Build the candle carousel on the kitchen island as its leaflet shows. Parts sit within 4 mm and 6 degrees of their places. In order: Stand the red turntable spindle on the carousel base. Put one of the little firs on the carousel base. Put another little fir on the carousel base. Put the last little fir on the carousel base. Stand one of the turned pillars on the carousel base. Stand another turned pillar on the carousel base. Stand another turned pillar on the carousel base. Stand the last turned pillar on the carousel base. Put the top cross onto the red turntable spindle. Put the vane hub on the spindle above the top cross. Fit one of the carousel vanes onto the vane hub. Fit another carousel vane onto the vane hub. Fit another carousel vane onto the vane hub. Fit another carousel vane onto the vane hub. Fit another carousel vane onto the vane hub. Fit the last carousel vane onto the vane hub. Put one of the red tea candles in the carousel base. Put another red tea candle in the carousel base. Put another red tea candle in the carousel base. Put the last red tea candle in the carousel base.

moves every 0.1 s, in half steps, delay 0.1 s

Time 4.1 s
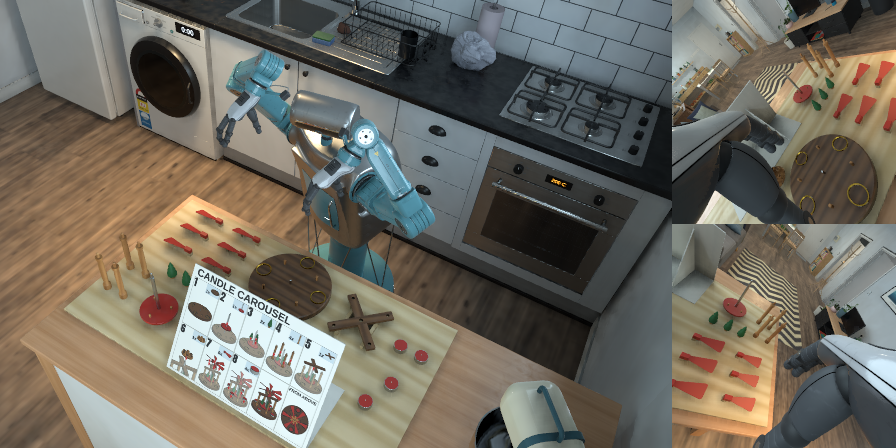C545 R449762598500600500420500440096t515488623i521606624m504606625e443758665 L511769541500600500580500560096t515512623i521394624m504394625e574776538

hold
R500496500 L500496500
R502490501e504490502 L502490501e501490503
R503480504e506480505 L504480502e505482504
R505470504e510470507 L505472504e505474504
R504464502499500502500e512464508 L503464504499500502500e504466506
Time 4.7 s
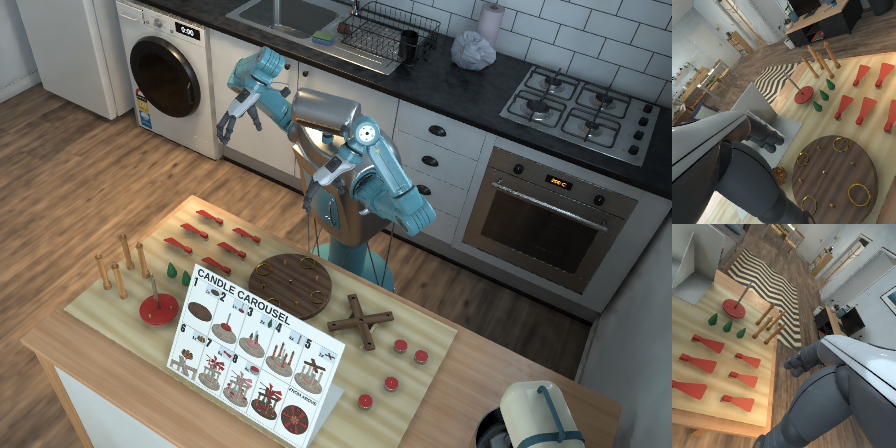C545 R450758599500600500420500440096t515488623i521606624m504606625e445754666 L512765542500600500580500560096t515512623i521394624m504394625e574772538

R502458501e516458508 L500456500e501460507
R502450501e522454506 L502448501e497454507
R500444500e524452505 L502446501e494452508
R500448500e522452506 L500450500e498452508
R500456500e517456506 L500456500e501456507
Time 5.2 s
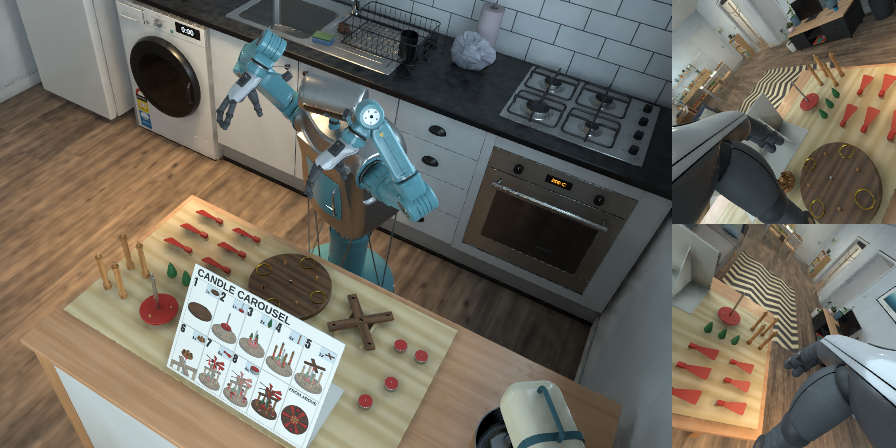C545 R450743599499600500420499440096t515488623i521606624m504606625e451742668 L512751542499600500580501560096t515512623i521394624m504394625e574760541

R500458500e515458505 L500458500e501458507
R500458500e515458505 L500458500e499458506
R500456500e515458505 L500456500e499458506
R500458500e513458504 L500458500e501460507
R500458500e516458503 L500458500e501458507
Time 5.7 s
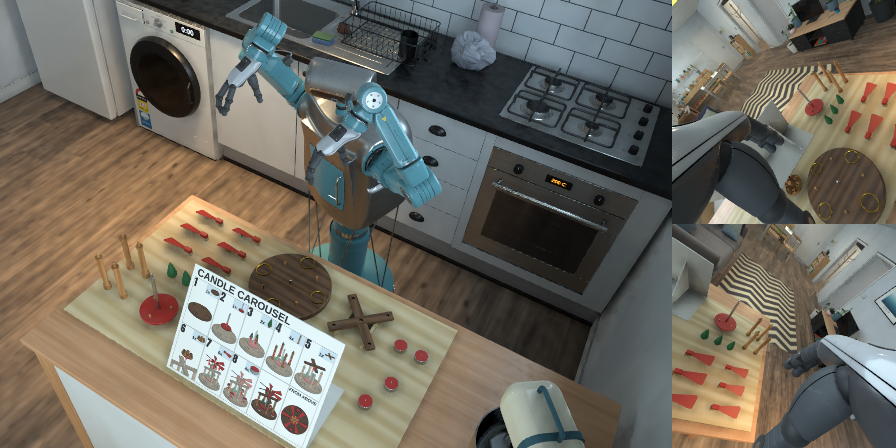C545 R450733599499600500420499439096t515488623i521606624m504606625e455731669 L512740542499600500580501560096t515512623i521394624m504394625e574749542

R500458500e516460503 L500458500e499460506
R500458500e514460502 L500460500e499462506
R498460499e512460503 L500462500e500462504
R498458499e513458504 L498458499e499458506
R500460500e513458504 L498458499e499458506
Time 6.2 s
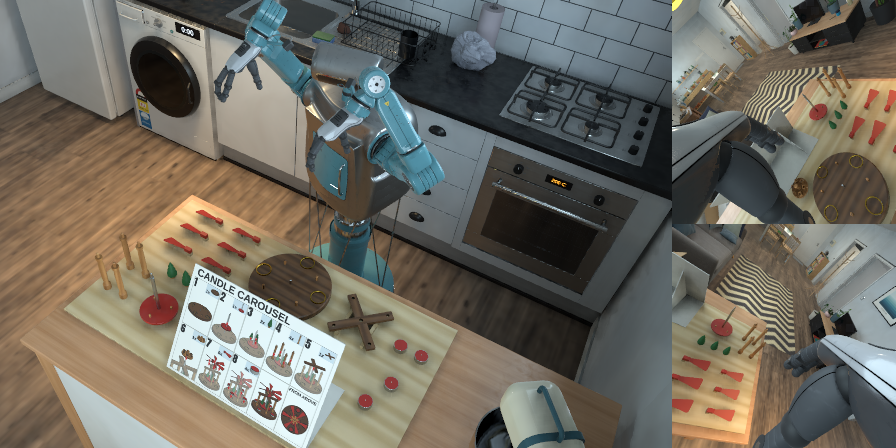C545 R450722599499600500420499440096t515488623i521606624m504606625e459720670 L512729542499600500580501560096t515512623i521394624m504394625e574739544

R500462500e512460503 L500460500e502460505
R499460497e513460500 L500460500e500460504
R499456497e515458501 L498458499e499458506
R500456500e515458501 L498458499e499458506
R500458500e513460502 L500458500e499460506
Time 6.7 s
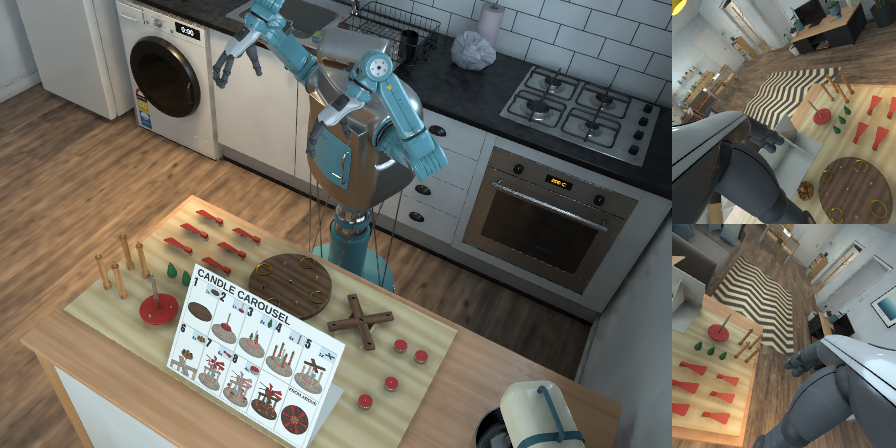C545 R450711599499600500420499440096t515488623i521606624m504606625e463709670 L512718542499600500580501560096t515512623i521394624m504394625e574728545

R498462499e511460501 L500460500e500460504
R498460499e513460502 L498460499e497460505
R498462499e511462501 L498462499e498460504
R498460499e512460499 L498462499e498460504
R498460499e512460499 L499460497e500458504
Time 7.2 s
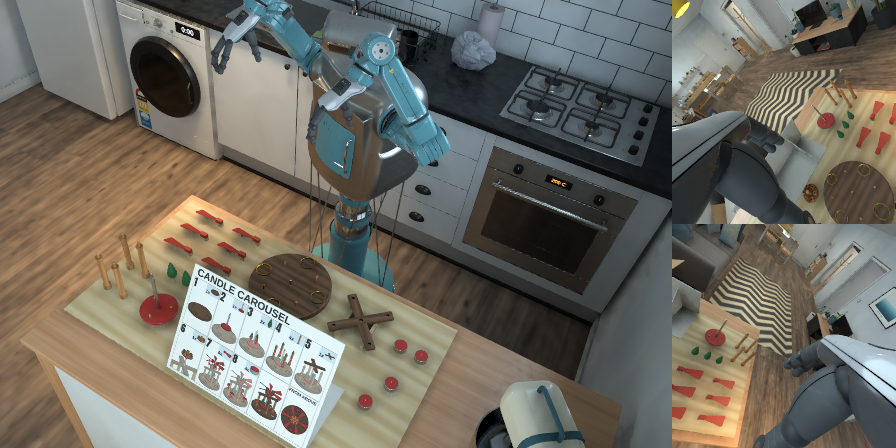C545 R450701599499600500420499439096t515488623i521606624m504606625e466698670 L512708542499600500580501560096t515512623i521394624m504394625e573717547

R501460498e512460499 L499460497e498460504
R498466499501500498500e506462501 L498464499501500498500e501462503
R498472499e497462505 L498472499e504466500
R496480498e497472505 L498482499e504476500
Re499486502 L498490499
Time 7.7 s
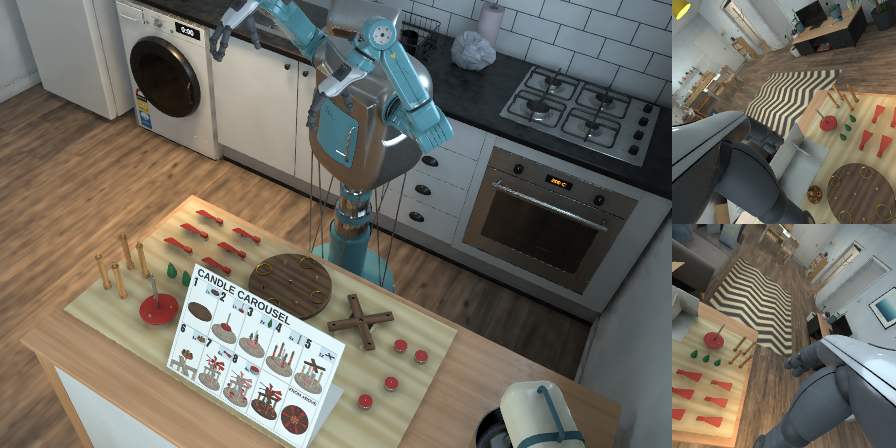C545 R449692599500600500420500440096t515488623i521606624m504606625e467689671 L511700542500600500580500560096t515512623i521394624m504394625e574708547

hold
hold
hold
hold
hold
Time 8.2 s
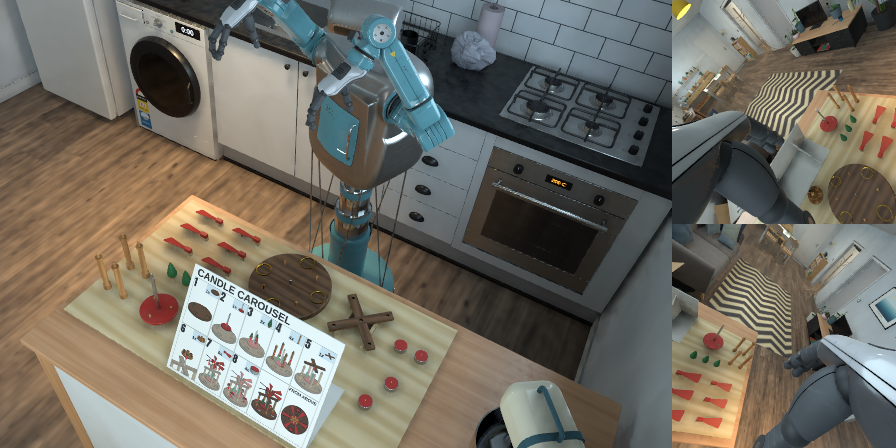C545 R449692598500600500420500440096t515488623i521606624m504606625e467689671 L511699541500600500580500560096t515512623i521394624m504394625e574708547

hold
B501500504
B502500511
B503499519
B504499527
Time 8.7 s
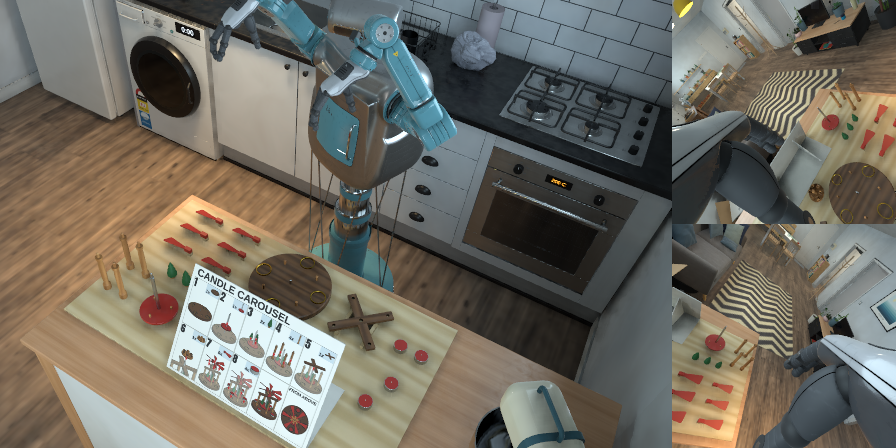C545 R451692595500600500422500437096t515488623i521606624m504606625e466689668 L514699540500600500578500563096t515512623i521394624m504394625e577708548

B505499535
B507499542
B508499549
B509498555
B510498561
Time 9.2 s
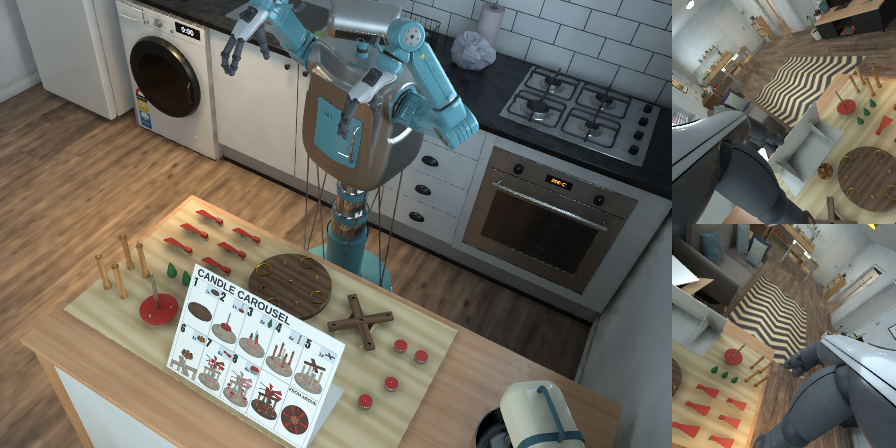C545 R463692576500600500436500423096t515488623i521606624m504606625e464689652 L536699534500600500564500577096t515512623i521394624m504394625e593708553

B511498567
B511499571
B512499575
B513498578
B513498580
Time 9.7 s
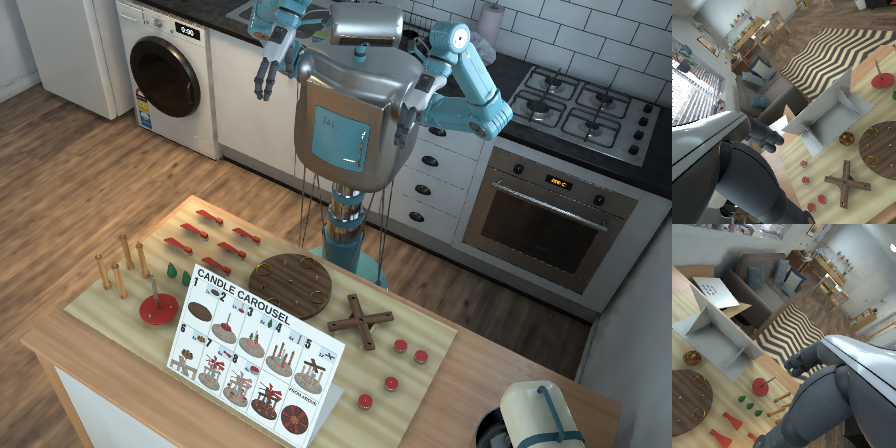C545 R484692555500600500457500410096t515488623i521606624m504606625e466689627 L565699532500600500543500590096t515512623i521394624m504394625e618708567

B513498581
B513498582
B513498582
B513498580
B512498578
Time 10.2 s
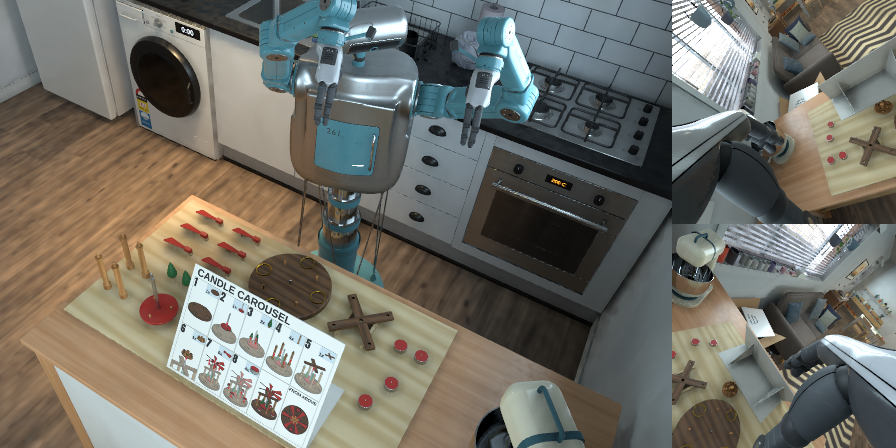C545 R516692537500600500487500401096t515488623i521606624m504606625e477689601 L600699541500600500513500599096t515512623i521394624m504394625e639708589

B512498576
B512499572
B511499568
B510498563
B509498557
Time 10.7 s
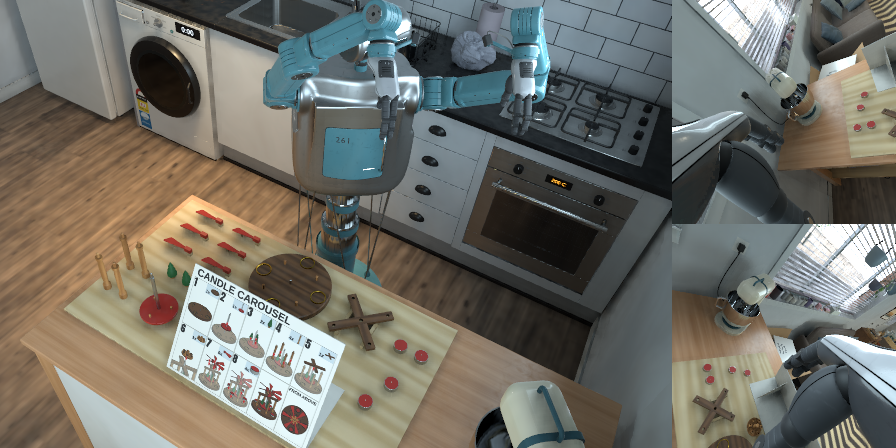C545 R547692530500600500514500401096t515488623i521606624m504606625e492689581 L627699556500600500486500599096t515512623i521394624m504394625e652708614

B508499551
B507499544
B506499537
B505499529
B503499521
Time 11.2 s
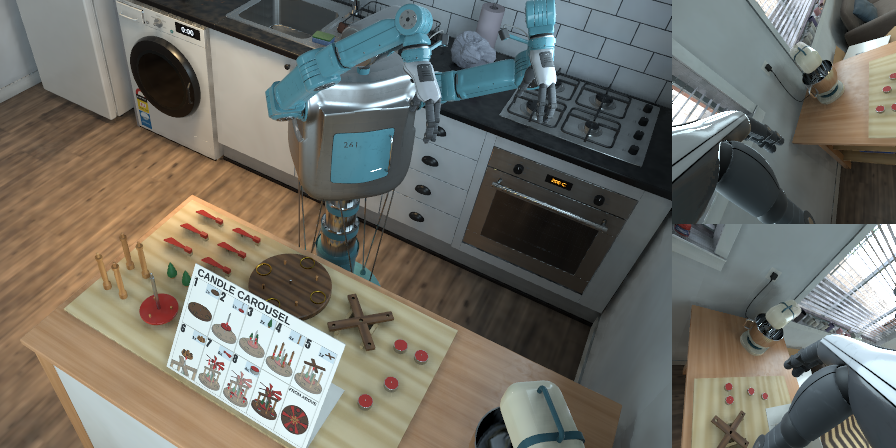C545 R566692530500600500530500405096t515488623i521606624m504606625e504689572 L641699569500600500470500595096t515512623i521394624m504394625e656708630

B502499513
hold
hold
hold
hold
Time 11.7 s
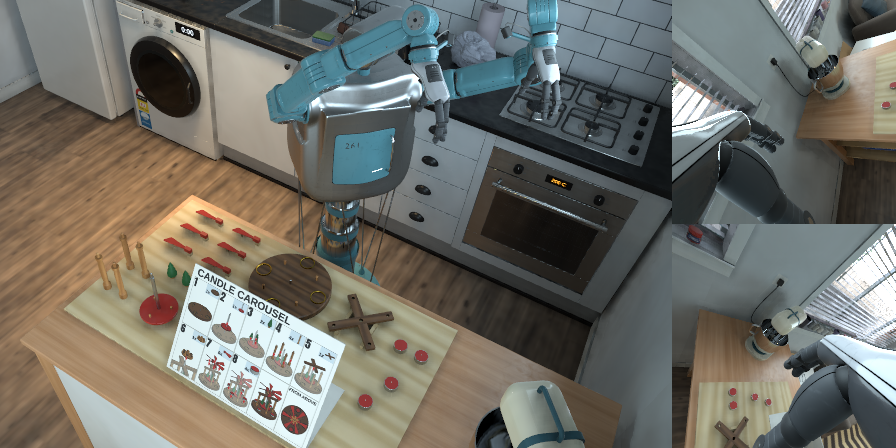C545 R568692531500600500531500405096t515488623i521606624m504606625e505689571 L642699571500600500469500595096t515512623i521394624m504394625e656708632

hold
R487510490504510500500
R469520476509520500500e479500488
R448534460514534498500e466504477
R433544450517546497500e461510470
R422554441520554494500e454514467
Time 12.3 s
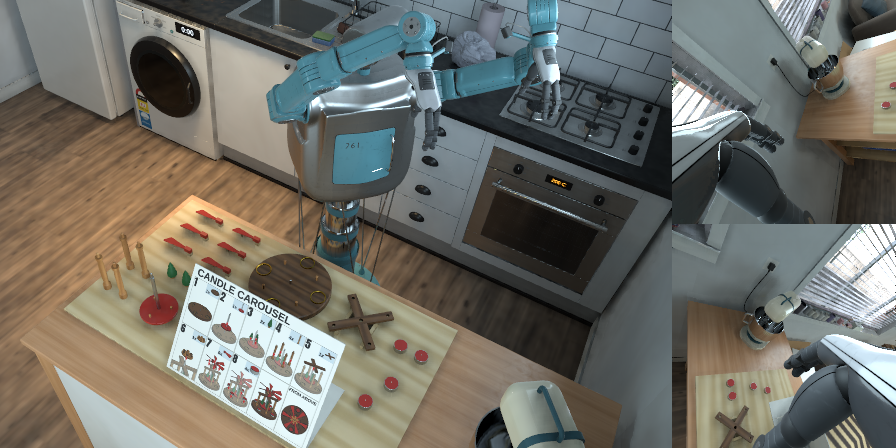C545 R558699524502600509509509401096t515488623i521606624m504606625e499690566 L642699571500600500469500595096t515512623i521394624m504394625e656708632

R416556435521556492500e449516467
R411558436522558491500e446516470
R410558437520558490500e445514476
R411558440518558486500e442516477
R411558440516558485500e441526474
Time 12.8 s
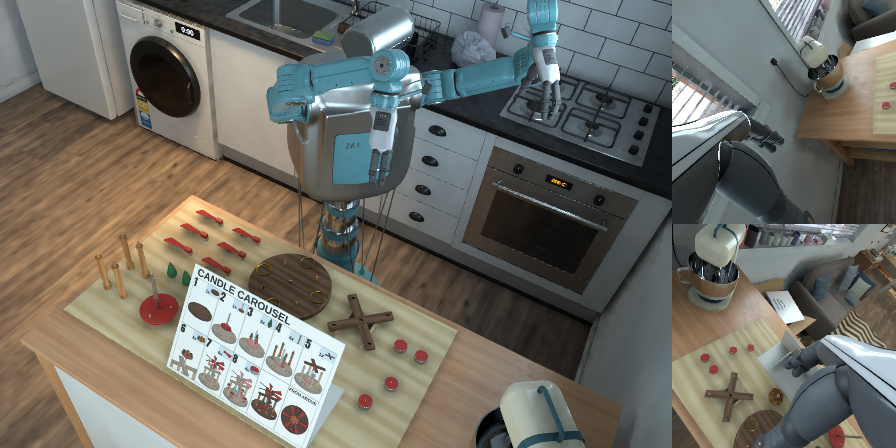C545 R538712509518596522465527410096t515488623i521606624m504606625e484694559 L642699571500600500469500595096t515512623i521394624m504394625e656708632

R410560437515558483500e440532472
R410560437513558482500
R410560442509558480500
R412558443508558479500
R412558443506558478500
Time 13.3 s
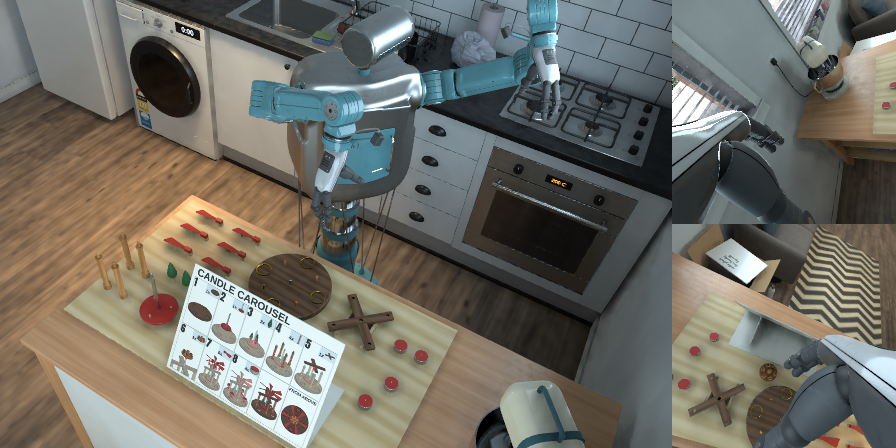C545 R516728493545588516431546444096t515488623i521606624m504606625e468703552 L642699571500600500469500595096t515512623i521394624m504394625e656708632

R412560443504560478500
R411560444500560478500
R413558445498558477500
R421554451497552479500
R432548457495548482500
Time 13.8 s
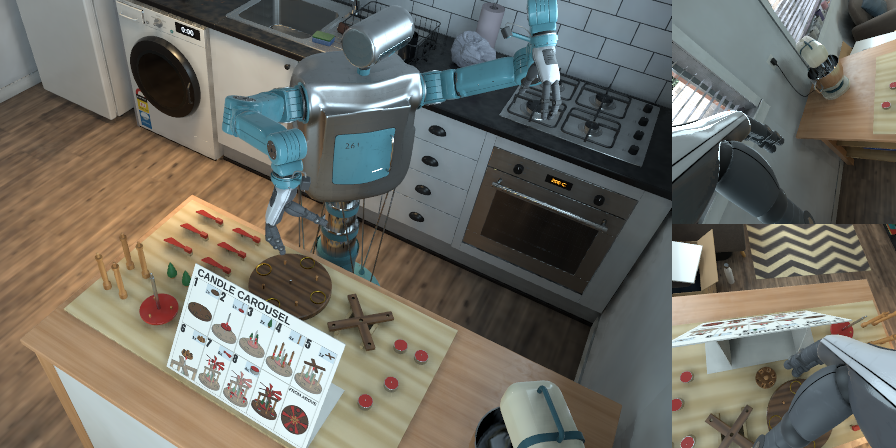C545 R494743477564576488424563485096t515488623i521606624m504606625e453714551 L642699571500600500469500595096t515512623i521394624m504394625e656708632

R449536467495536487500
R466524479497524492500
R483512490497512496500
hold
hold
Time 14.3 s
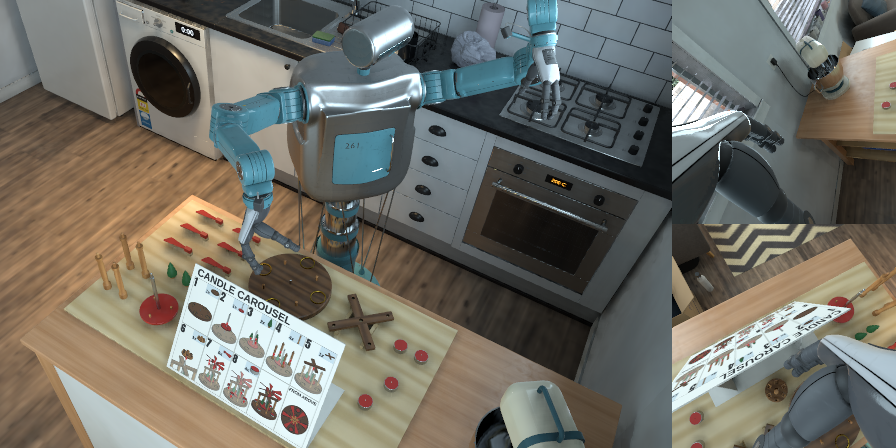C545 R484750470566569470428569501096t515488623i521606624m504606625e448718551 L642699571500600500469500595096t515512623i521394624m504394625e656708632

hold
hold
Ri501500500
Ri502500500m501500500
Rm502500500
Ri502500500
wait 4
R481504502502492505500t500505501i500492501m500494500 L487512494500508500500e503502504
R458508504504482511500t500510501i500486501m500489500 L469526485500516500500e505504509
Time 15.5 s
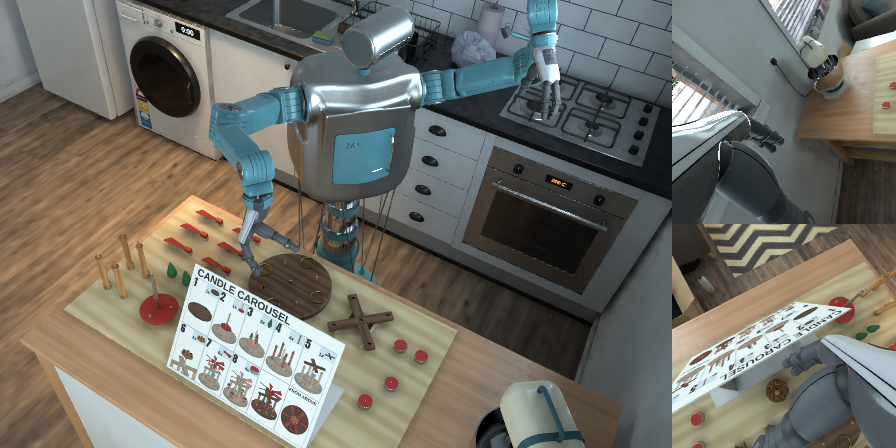C545 R483750470565570472427568499096t515489623i524603625m506605625e448718551 L641700570500600500471500596096t515512623i521394624m504394625e657708632

R429514509506470516500t500512501i500486501m500488500 L450542474500524500500e506506510
R410518512508458521500t500513500i500489500m500488500 L434554466500534500500e507514499
R395522516505452527500t500512500i500489500m500488500 L423566461500540500500
R389526520503448530500t500512500i500489500m500488500 L419572457499544502500
R390528523501446531500t500513500i500489500m501488500 L417572456499544502500
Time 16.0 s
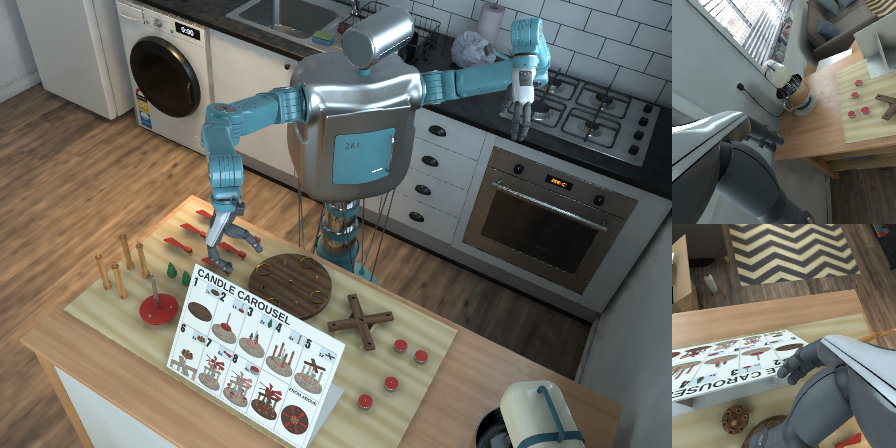C545 R458755475555584498419552473062t515508624i524583626m506586625e443720553 L624715561501600500501500600096t515512623i521394624m504394625e658712630

R391532524499446530500t500512500i500488500m501488500 L415572455499544502500
R394538527495448529500t500510500i500488500m500488500 L414572457500546500500
R397546531491448529500t500509500i500488500m500488500 L414572457500546500500
R401554531489446528500t500509500i500494500m500489500 L416572458499544502500
R407562533487446527500t500509500i500495500m500495500 L417574456499544502500
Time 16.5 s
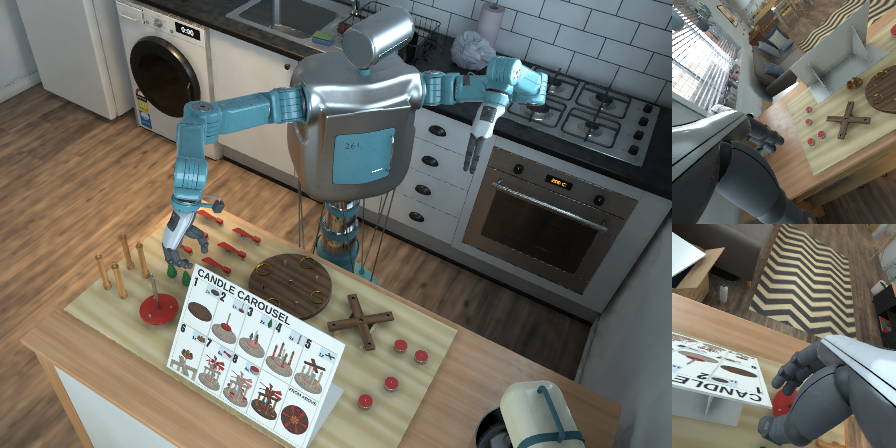C545 R430767483527595513431529433029t515523624i524566626m507568626e425728565 L601734550501600500541500591096t515512623i521394624m504394625e656721617

R411570533484448524500t500504500m500496500 L417574456499544502500
R416574533483448523500t500504500 L417572456500544500500
R422572529482452520500t500503499i500497499m500496499 L416572458500544500500
R432564527482456516500t500502500i500500499m500499500 L416572458499544502500e455536441
R450548521486468511500i500501500 L417572456499544502500
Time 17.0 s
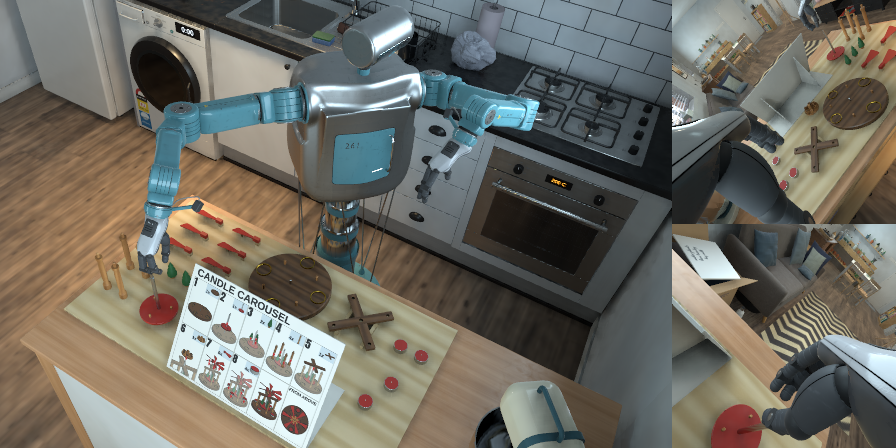C545 R407785490503600505465505407018t515530624i524562625m507562625e410742583 L579753538500600500573500568096t515512623i521394624m504394625e646731600

R466532515490478506500m500501500 L419572457500542500500
R484516506m500501500 L424566459500540500500
R495506502 L434558466499536502500
R500500500500500500500 L450544474497526501500
L468530483498516499500
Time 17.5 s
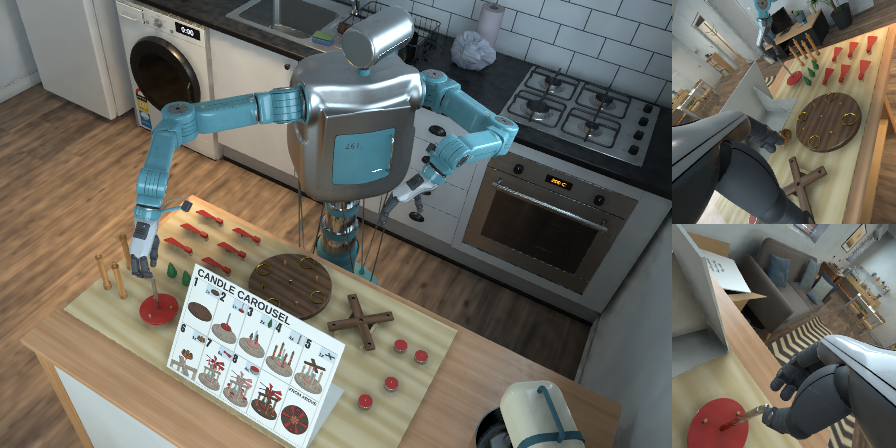C545 R403790492500600500474500403019t515530625i524564626m507564625e409745588 L561769529500600500592500540096t515512623i521394624m504394625e630740587

L484514492500508500500
hold
hold
hold
hold
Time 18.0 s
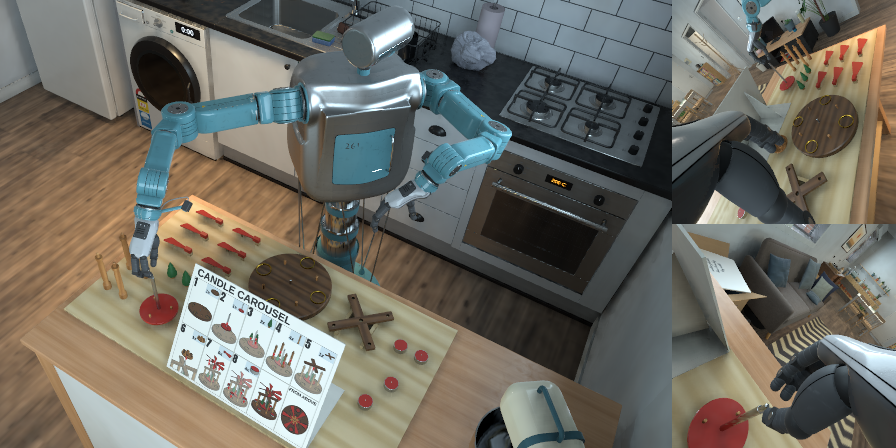C545 R403789492500600500474500403019t515530625i524564626m507564625e409745588 L559771528500600500593500536096t515512623i521394624m504394625e627741585

R500520500
R500540500
R500554500499498502500
R500558500
R500558500
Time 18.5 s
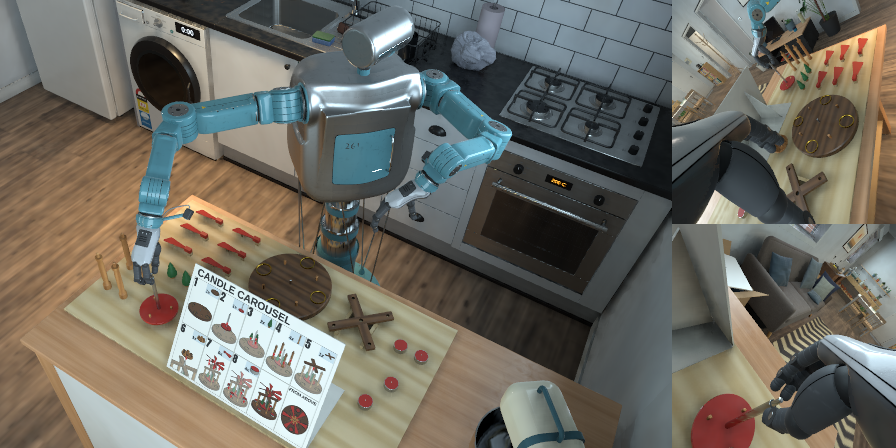C545 R403801492499600500475500403019t515530625i524564626m507564625e409746588 L559771528500600500593500536096t515512623i521394624m504394625e627741586

R500550500
R500540500
R500528500
R500516500
hold
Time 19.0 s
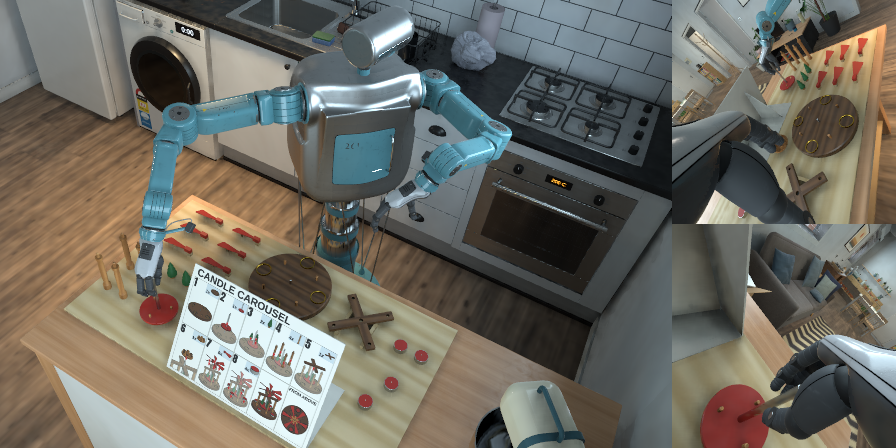C545 R403809492499600500475500403019t515530625i524564626m507564625e409746587 L559771528500600500593500536096t515512623i521394624m504394625e627741586

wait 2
Rt500505500i500494500m500495500
hold
Rt500505500i500494500m500495500
Rt500505500i500494500m500495500
Rt500505500i500494500m500495500
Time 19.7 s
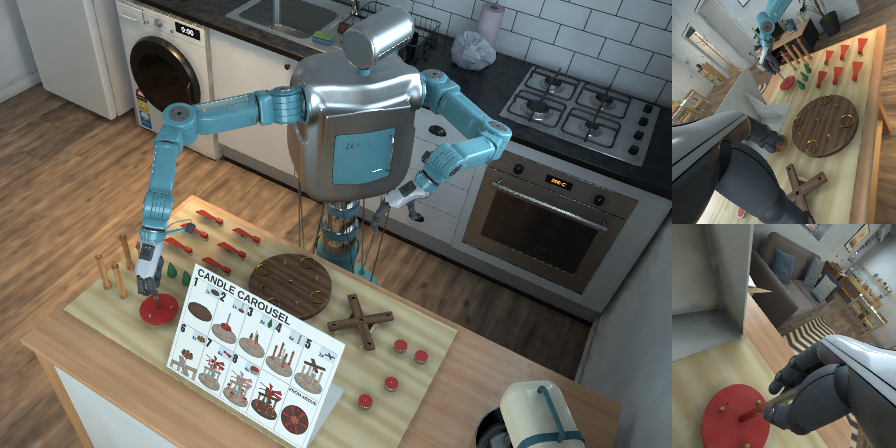C545 R403809492499600500475500403009t515535625i524558626m507559625e409746587 L559771528500600500593500536096t515512623i521394624m504394625e627741586

Rt500505500i500493500m500495500
Rt499500500m500494500
Rt500504498i499497498m500498499
Rt500509497i498497498m499498498
Rt501513496i499497498m499498498
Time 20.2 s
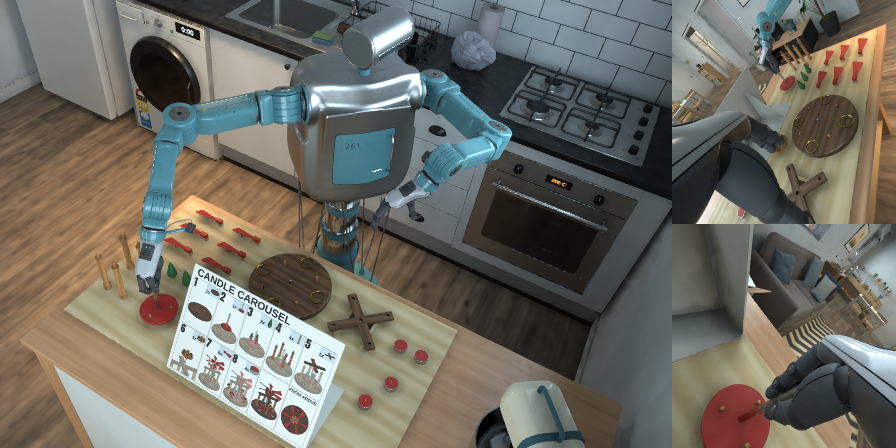C545 R403809492499600500475500403002t515537625i524553626m507554625e409746587 L559771528500600500593500536096t515512623i521394624m504394625e627741586

Rt501511497
Ri499495498m500496498
hold
Ri498495498
hold
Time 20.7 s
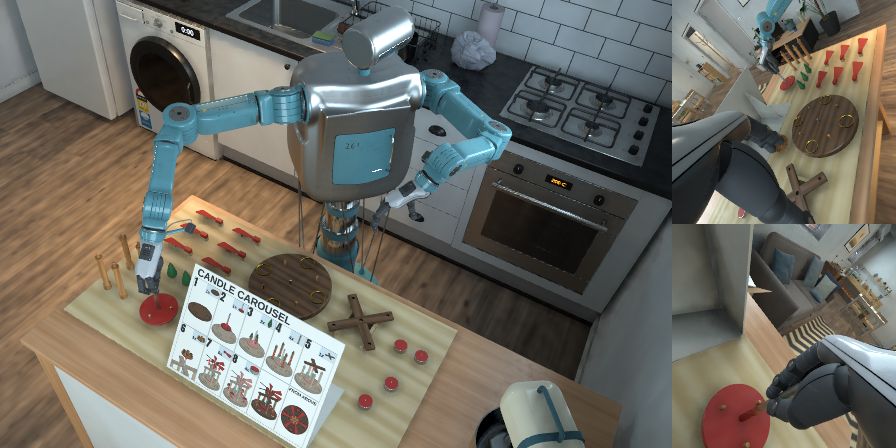C545 R403809492499600500475500403000t515540624i524553625m506554625e409746587 L559771528500600500593500536096t515512623i521394624m504394625e627741586

R500496500
R500482500
R502464501
R513448504
R532440507
